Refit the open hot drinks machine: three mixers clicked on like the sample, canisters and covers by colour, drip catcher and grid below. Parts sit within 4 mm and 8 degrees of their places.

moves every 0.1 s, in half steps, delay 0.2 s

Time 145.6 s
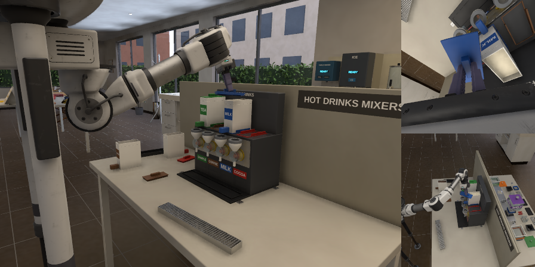C512 R533514536525597495474511596013e506481453

R545516581518444496500e498530532
R533538555514460496500e510532511
R518548529508480498500
R508532512
R502514504502498499500
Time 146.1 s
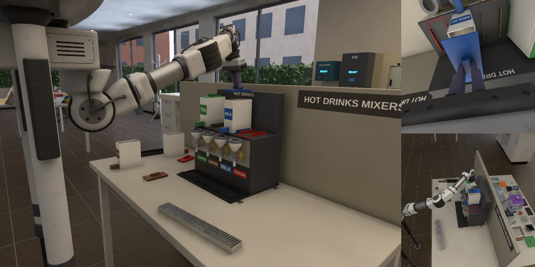C512 R542516553523596516439501579013e504486461

hold
hold
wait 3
R502502499
hold
hold
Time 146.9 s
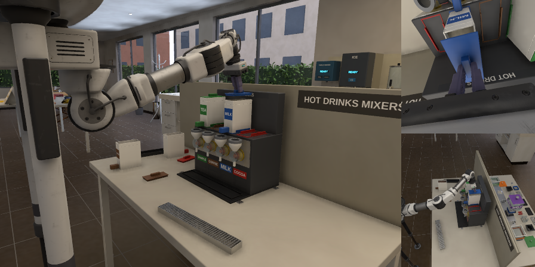C512 R542519553523596518438501578013e506489460

hold
R498514501
R498526501502500499500
R500528500
R499520498
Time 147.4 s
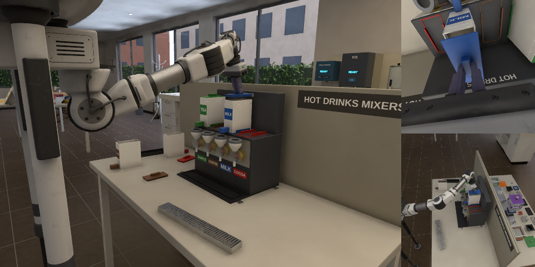C512 R542522553524595518438500578013e507490459

R500516500
R500512500
R500508500
hold
hold
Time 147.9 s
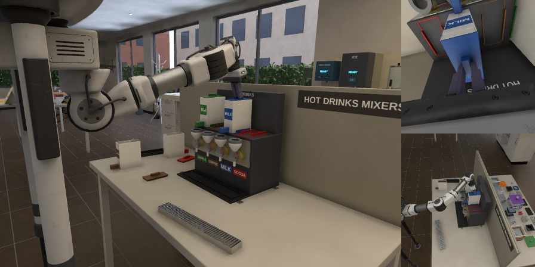C512 R542526553524595518438500578013e508492458

R500502500500500500515
hold
hold
hold
hold
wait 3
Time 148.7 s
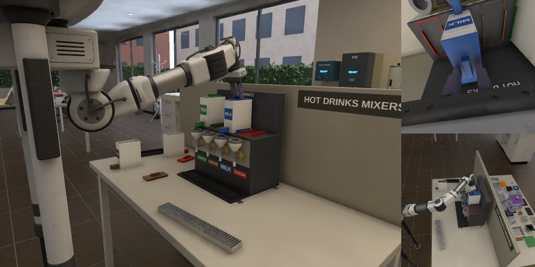C512 R542526553524595518438500578028e508492458

R494476496
R482456491498502501500e489472496
R448454485494508507500e487466500
R414470486489514514540e484474508
R389500499486512518540e484492523
R379528515485508520540e483508535
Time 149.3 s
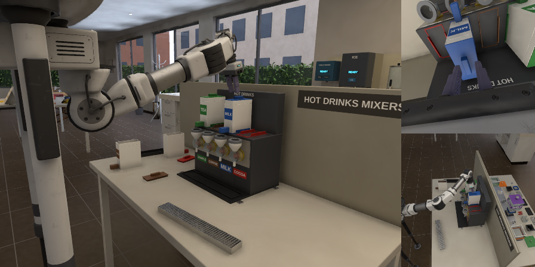C512 R532518550520597513442501582028e506486458

R379550529483500521540e480522547
R387560538485492520540e477532559
R395566545489490519531e476538556
R406568545493490514500e477538553
R425554533496494506500e481526535
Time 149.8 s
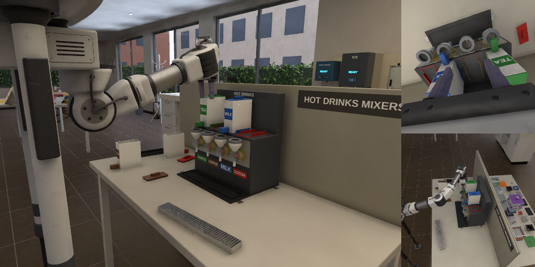C512 R501530558503600500441501581068e500492471

R448534520
R474514510
hold
R500500500
hold
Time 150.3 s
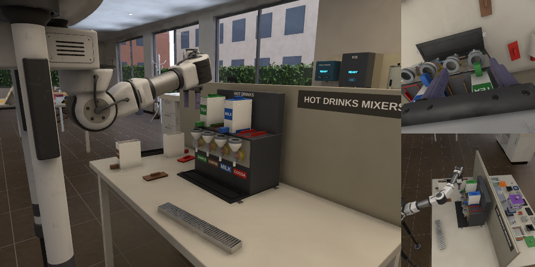C512 R489538563500600498439501579080e497496476

R500500500
B501503500
B503507500
B505512500
B507518500
B509523500
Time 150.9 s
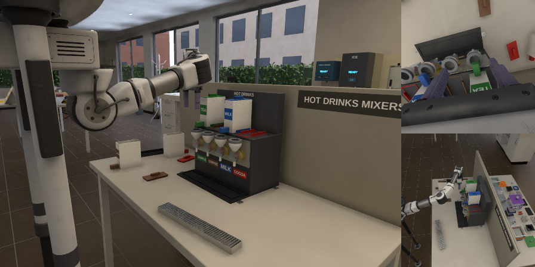C512 R489538566500600499439501579080e497496479

B511527500
B513531501
B515534501
B516537500
B516540500
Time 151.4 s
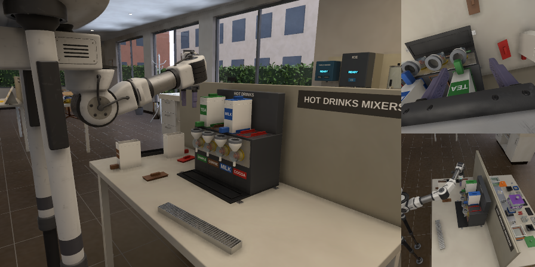C512 R485538580500600499439501579080e493496491

B517542500
B517542500
B518543500
B518543501
B517542501
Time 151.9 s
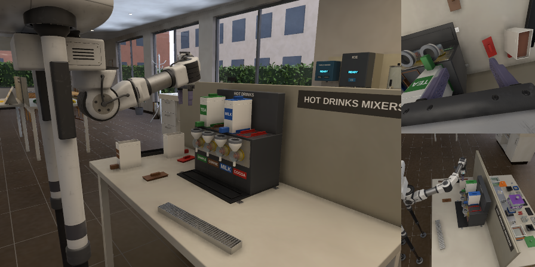C512 R478539605500600499439501579080e486496518

B516541500
B516539500
B515536500
B514533501
B512530500
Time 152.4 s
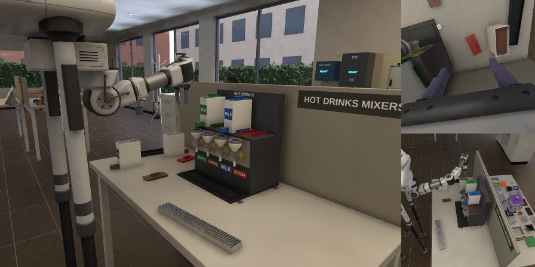C512 R472538626500600499439501579080e481496537

B511526500
B509521500
B507516500
B504511500
hold
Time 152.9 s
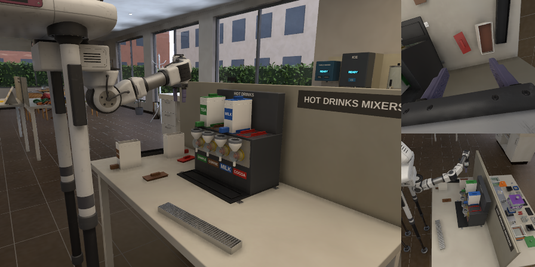C512 R468539642500600498439501579080e477496555

hold
hold
hold
hold
hold
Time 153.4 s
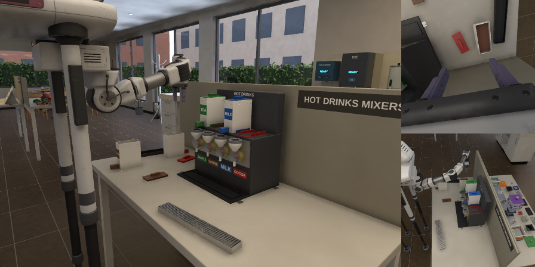C512 R468538643500600499439501579080e476496556

hold
hold
R494522507
R486546518
R479578530
R475598536e485546529
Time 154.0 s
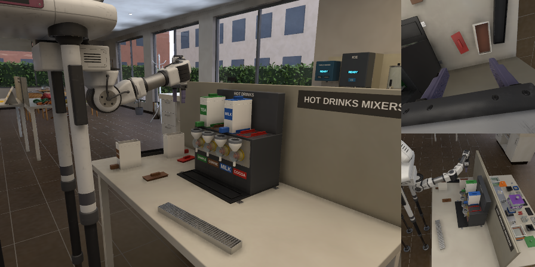C512 R466543645500600499439501579080e476499558

R471612538e481550531
R473614537e478556533
R476616533e477562531
R482610526e479558525
R488586517e486544513
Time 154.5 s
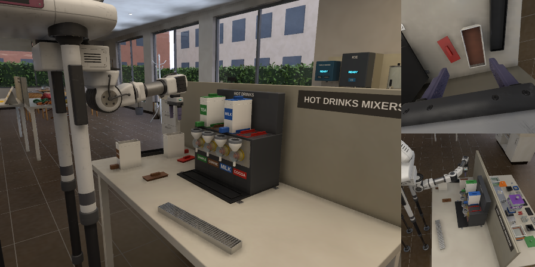C512 R459572654500600498439501579080e470514566

R494558507e495528504
R498530501
hold
hold
hold
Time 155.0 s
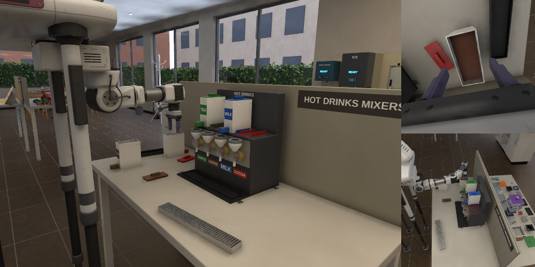C512 R458586656500600499439501579080e468521568

hold
hold
hold
R500498500
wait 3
R499534498500502500500
R496566497500502500496
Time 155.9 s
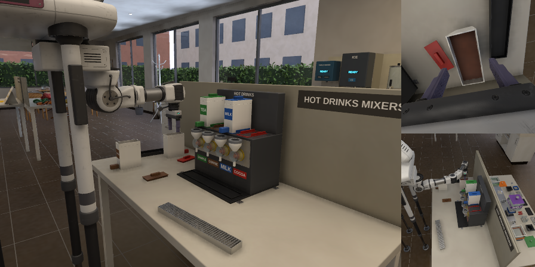C512 R458586656500600499439501579080e468520568

R496580497
R500572500e493532503
R500552500
R500530500
R500512500500500500496
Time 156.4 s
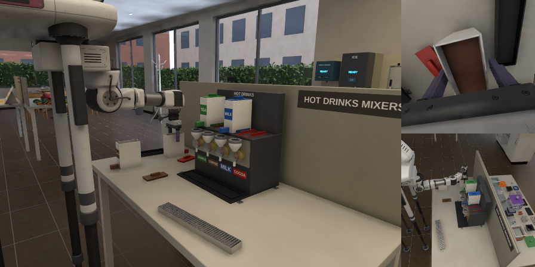C512 R457603656499600499440501580076e467529569

hold
R497500499500500500496
hold
R500500500500500500496
hold
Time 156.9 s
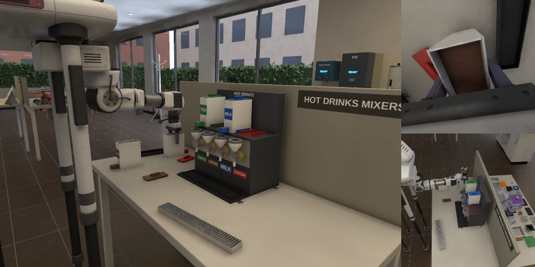C512 R457605656499600499440501580068e467530569

R500500500500500500496
hold
R500500500500500500496
hold
R500500500500500500496
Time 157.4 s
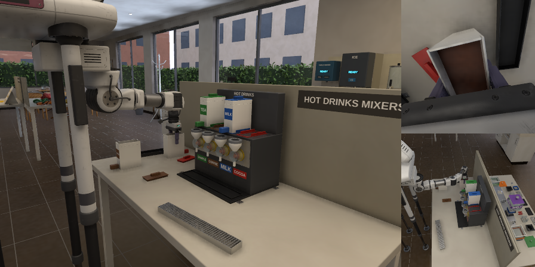C512 R457605656499600499440501580056e467530569

hold
hold
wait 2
R498476496500502500500
R495450489500508500500
R486430467500526500500
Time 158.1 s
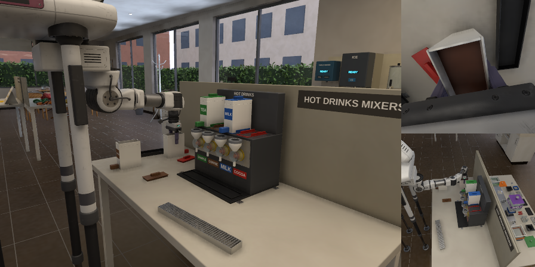C512 R457604656499600499440501580056e467530569

R476424440500546500500e555456452
R470430423500558500500e559452443
R473438415498562501500e552456442
R477442409498562501500e550458437
R481444403498562501500e549462430
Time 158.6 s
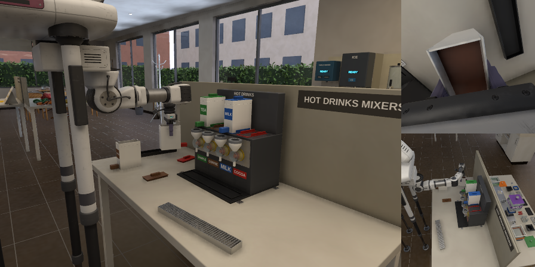C512 R452587642500600499471501596056e478521559

R482442398500560500500e546460425
R487444393500558500500e541462423
R493448393498556501500e537462418
R500446392499556503500e533460411
R505448389500554500500e531460401
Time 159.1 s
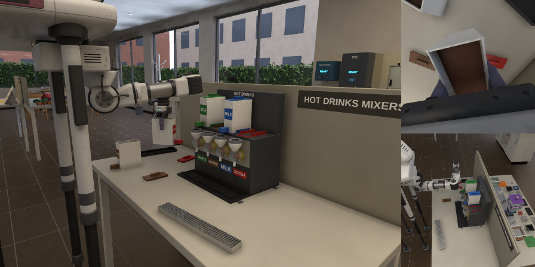C512 R448573615501600499526501597056e490510540

R510448387500554500500e524460396
R515450387498554501500e517460390
R520450389498554501500e510464385
R528452391500554500500e502468377
R535452391500554500500e493472368
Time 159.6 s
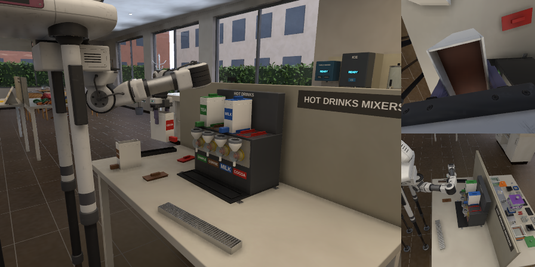C512 R451558583500600499573500568056e498498507

R540454393498556501500e482474365
R546456396498556501500e473480363
R554456399500556500500e460484364
R560456403500556500500e451490368
R565458407500556500500e443494381
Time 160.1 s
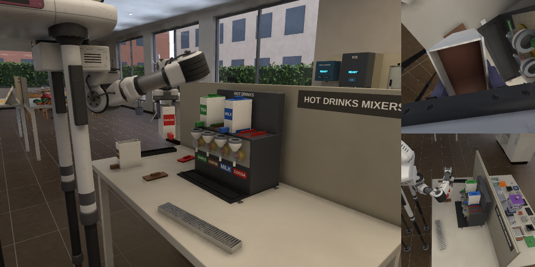C512 R462547555501600499597500524056e492492471

R569460412500558500500e440496391
R576462418500558500500e438494407
R580464422500558500500e443494425
R586464430500560500500e449488444
R593466438500562500500e457484461
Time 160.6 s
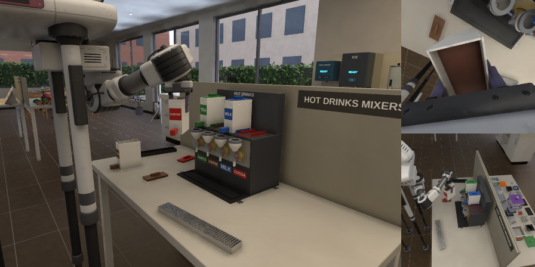C512 R478538534500600499597500476056e480491448

R598468445500560500500e469482477
R604470453500558500500e483482492
R613472464499548498500e501482511
R623474475499536498500e519488526
R631478491500520500500e539496546
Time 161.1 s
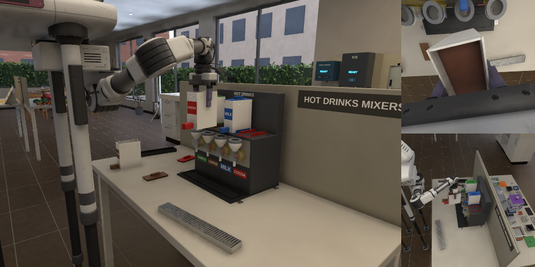C512 R507530518499600499568500427056e471487439

R632484508e551500562
R629492530e560504580
R624498547e565508595
R611512567e563514605
R593526575e554520605
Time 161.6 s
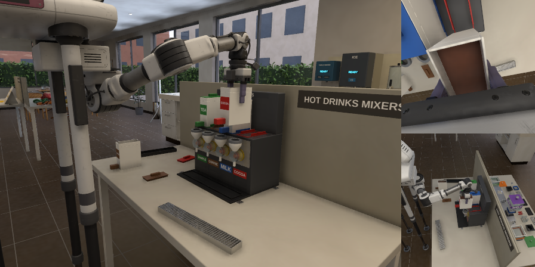C512 R537527521497600499561501421056e481487452

R562536561e536522576
R532538540
R513522518
R503506507
R499498503
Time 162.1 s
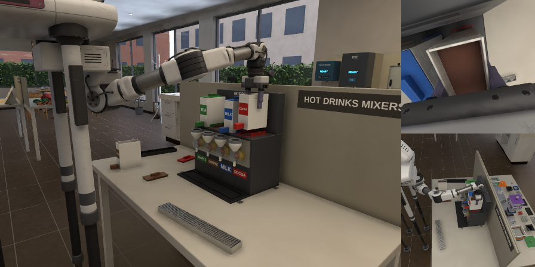C512 R555535535498600499561501421056e493492474

hold
R498500501
R498512501
R497526504499500498500
R497526504
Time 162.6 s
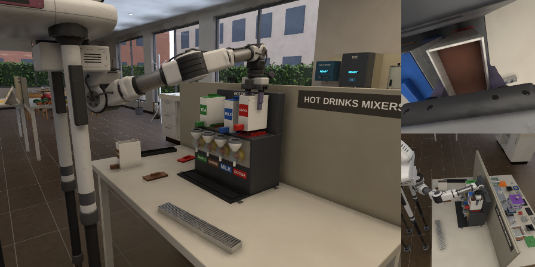C512 R555536535498600499562501421056e493493474

R498518501
R499512498
R500508500
R500504500
hold
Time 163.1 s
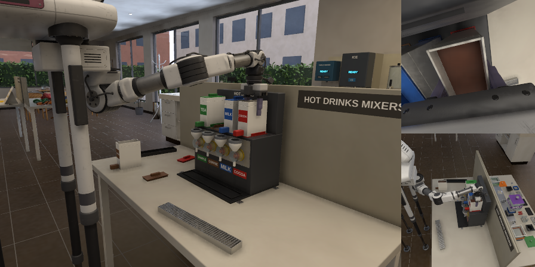C512 R555542536499600499562500421056e494496473

hold
R500498500
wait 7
R500500500500500500514
hold
hold
R500502500
hold
hold
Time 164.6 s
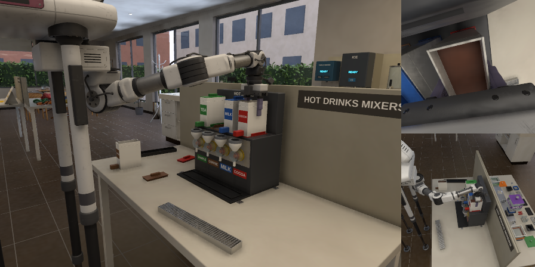C512 R555542536499600499562500421070e494496473

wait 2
R500476500
R500452500
R498434501
R496426502e492464515
R489414501e487454515
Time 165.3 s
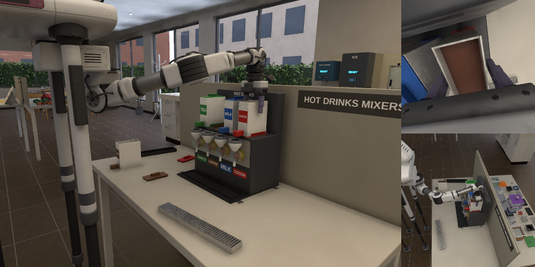C512 R555536536499600499562500421070e494493474

R477406502502498499510e485454510
R443424510504494498500e477462480
R411454518505490496500e470472450
R388490531505490496500e473486442
R380518541505494497500e479498450
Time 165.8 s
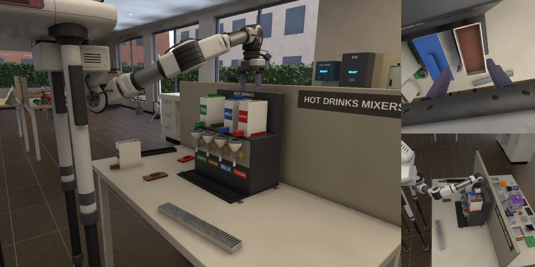C512 R549516537500600500563500423070e490484475

R378538547e486502465
R381548548501502502500e493504481
R384554550499504503500e501504497
R387558551500506504500e519528511
R388562553498508505500e527534525
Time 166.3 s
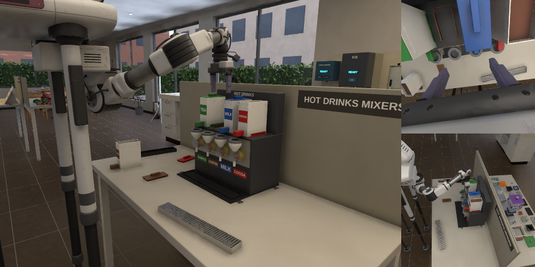C512 R515522548503600502566500425080e485482464

R391566554497508504500e523518535
R392568553495510504500e525516548
R394568552495510504500e534534562
R397570553497506504500e533534569
R398570555e524516573
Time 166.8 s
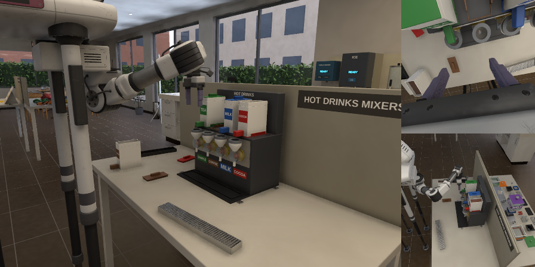C512 R489536560502600500561499421080e490487471

R397570553501502502500e516508581
R399570552e513510589
R400570552e510512597
R405564547e503512600
R421548535e499512582
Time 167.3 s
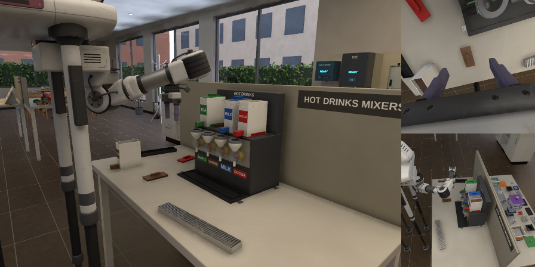C512 R459557575500600498558498418080e497492499

R443530525e498510556
R471514514e497504530
hold
hold
hold
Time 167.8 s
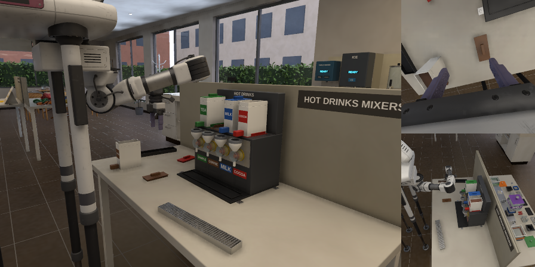C512 R443567583500600498558498418080e496494512

hold
B498505500
B494514500
B490523501
B487530501
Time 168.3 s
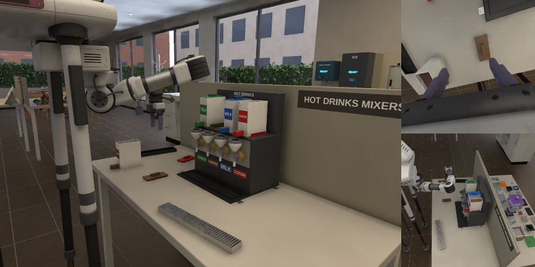C512 R443566583500600499558499418080e496494512

B486534501
B486535500
B487533500
B488527501
B491519501
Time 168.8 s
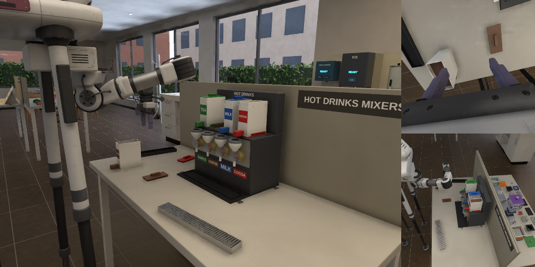C512 R426566593500600499558499419080e478494523

B496510500
hold
hold
hold
hold
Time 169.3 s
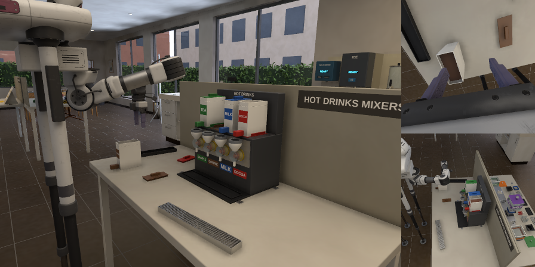C512 R419566597500600498558499419080e472494526

hold
hold
R496502502
R475512512501500497500
R449526524502500495500
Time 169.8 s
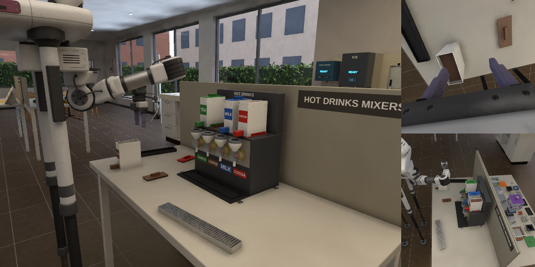C512 R420566596500600499558499419080e472494526

R423552534502500495500
R411574536501502497500e471526611
R432576525499502503500e476534584
R464562513499500507500
R486536504
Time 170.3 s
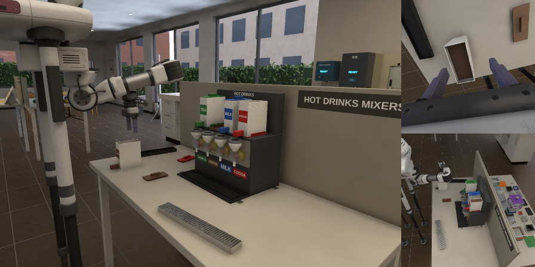C512 R405577603503600499558497418080e468497545

hold
hold
hold
R499532498
R501564497501500502496
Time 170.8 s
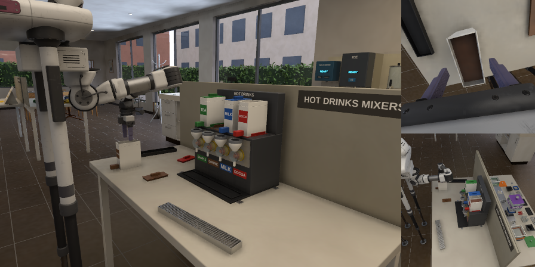C512 R400585605500600499558499418080e467502551

R501578497e498540514
R500570500500500500500
R498550501
R500530500500500500496
R502514499
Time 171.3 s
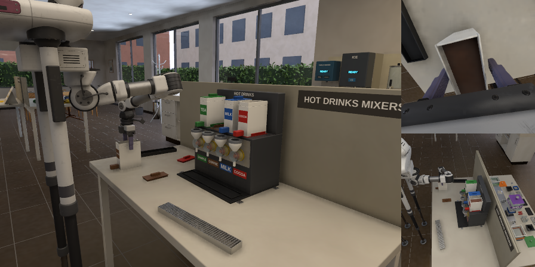C512 R400601604499600499557499418076e467512554

R500504500500500500496
R500500500
R500500500500500500496
hold
R500500500500500500496
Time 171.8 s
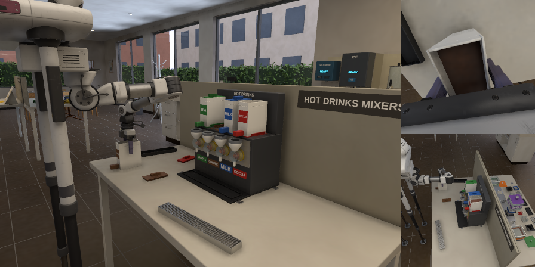C512 R400604604499600499557499418068e467513554

hold
R500500500500500500496
hold
R500500500500500500496
hold
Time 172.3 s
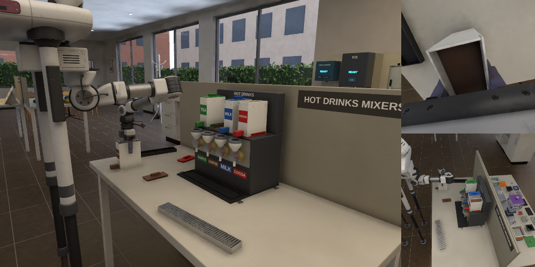C512 R400604604499600499557499418056e467513554

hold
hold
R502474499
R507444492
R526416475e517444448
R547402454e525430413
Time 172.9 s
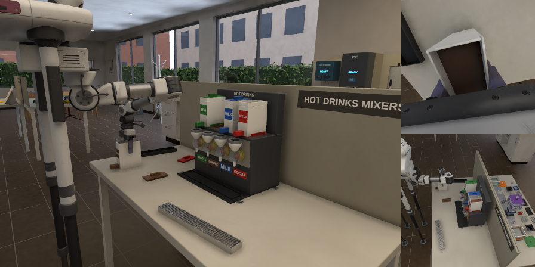C512 R400602604499600499558499418056e467512554

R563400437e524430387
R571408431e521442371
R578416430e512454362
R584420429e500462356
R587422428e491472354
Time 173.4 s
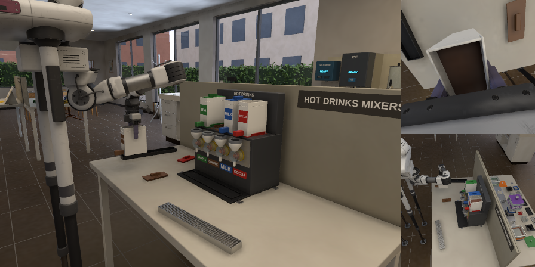C512 R415576590499600499558500418056e473494522

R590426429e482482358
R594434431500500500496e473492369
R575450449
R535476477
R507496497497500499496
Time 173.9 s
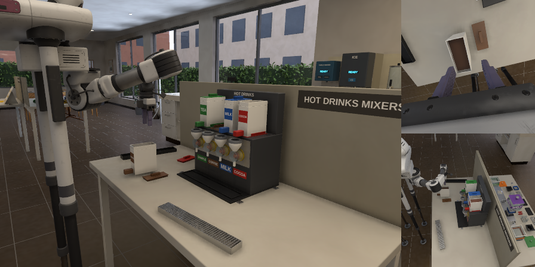C512 R436559573499600499558500418052e470490491

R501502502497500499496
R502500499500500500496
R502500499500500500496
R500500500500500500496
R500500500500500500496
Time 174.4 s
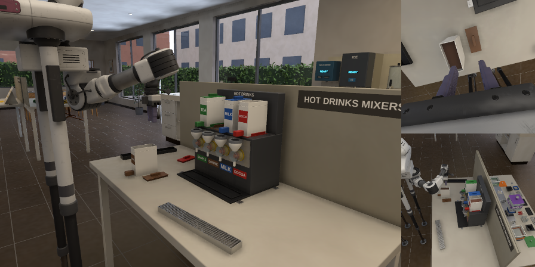C512 R440556570500600499558499418040e468490486

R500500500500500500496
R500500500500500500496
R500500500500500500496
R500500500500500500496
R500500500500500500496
